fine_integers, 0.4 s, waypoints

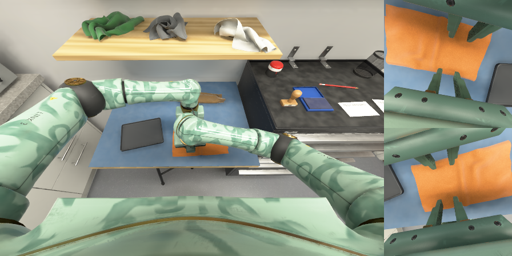R 357 8 871, 20 1 -98, 7 -100 0, 26. L 448 7 870, -8 -1 -100, -6 100 -1, 28. Base. Head 0 58. Camera 127 -1 1382, 53 0 -85, 0 -100 0
35683,759,87090,-31169,-1065,-3124,2595,44773,665,87045,877,-30621,165,2822,0,0,0,-10,10126

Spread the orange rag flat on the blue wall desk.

35207,8121,86142,-31949,-1187,-2616,2595,44429,8127,86035,844,-30666,1134,2522,-9,-1,-1,-10,10118
